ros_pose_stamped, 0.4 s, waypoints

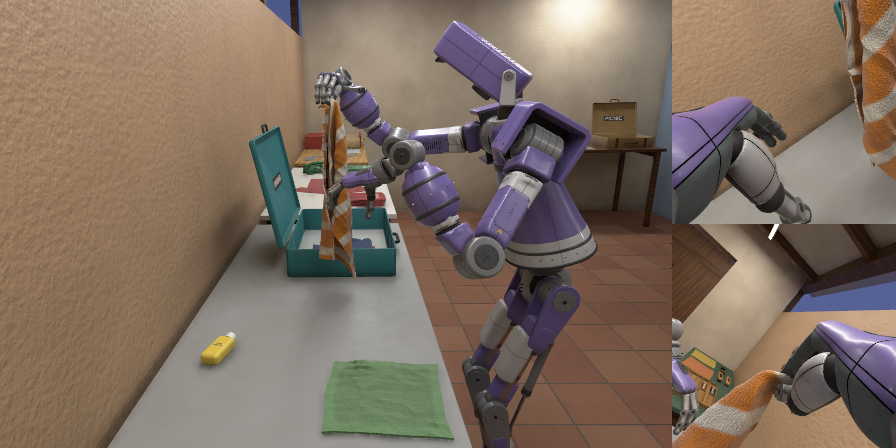R 550 -73 627, 19 69 -69, 8 69 72, 0, tips 16 46 121, 19 61 126, 4 57 124, -13 52 122. L 483 162 367, 21 -27 -94, -93 24 -28, 80, tips 15 1 125, 21 -94 126, 4 -94 125, -12 -95 122. Base. Camera 475 1388 683, 4 -96 -28, -100 -3 -2
right_pose: {position: {x: 0.5502, y: -0.0726, z: 0.6272}, orientation: {x: 0.075, y: 0.917, z: 0.384, w: 0.070}}
right_gripper: {position: 0.0000}
right_thumb: {thumb_x: 0.0159, thumb_y: 0.0461, thumb_z: 0.1211}
right_index: {index_x: 0.0186, index_y: 0.0606, index_z: 0.1258}
right_middle: {middle_x: 0.0042, middle_y: 0.0566, middle_z: 0.1241}
right_ring: {ring_x: -0.0127, ring_y: 0.0522, ring_z: 0.1217}
left_pose: {position: {x: 0.4833, y: 0.1624, z: 0.3673}, orientation: {x: -0.592, y: 0.787, z: -0.173, w: 0.004}}
left_gripper: {position: 0.0800}
left_thumb: {thumb_x: 0.0149, thumb_y: 0.0007, thumb_z: 0.1247}
left_index: {index_x: 0.0214, index_y: -0.0944, index_z: 0.1256}
left_middle: {middle_x: 0.0037, middle_y: -0.0943, middle_z: 0.1254}
left_ring: {ring_x: -0.0124, ring_y: -0.0946, ring_z: 0.1217}
base: {forward: 0.0000, left: 0.0000, turn_left: 0.000}

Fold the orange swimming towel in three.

right_pose: {position: {x: 0.5440, y: -0.0686, z: 0.6270}, orientation: {x: -0.001, y: 0.923, z: 0.382, w: 0.033}}
right_thumb: {thumb_x: 0.0191, thumb_y: 0.0700, thumb_z: 0.1081}
right_index: {index_x: 0.0199, index_y: 0.0383, index_z: 0.1162}
right_middle: {middle_x: 0.0047, middle_y: 0.0490, middle_z: 0.1203}
right_ring: {ring_x: -0.0127, ring_y: 0.0521, ring_z: 0.1217}
left_pose: {position: {x: 0.4858, y: 0.1780, z: 0.3721}, orientation: {x: -0.589, y: 0.787, z: -0.181, w: -0.018}}
left_thumb: {thumb_x: 0.0150, thumb_y: 0.0006, thumb_z: 0.1247}
left_index: {index_x: 0.0214, index_y: -0.0945, index_z: 0.1256}
left_middle: {middle_x: 0.0038, middle_y: -0.0945, middle_z: 0.1254}
left_ring: {ring_x: -0.0124, ring_y: -0.0948, ring_z: 0.1217}
base: {forward: 0.0001, left: 0.0002, turn_left: 0.000}
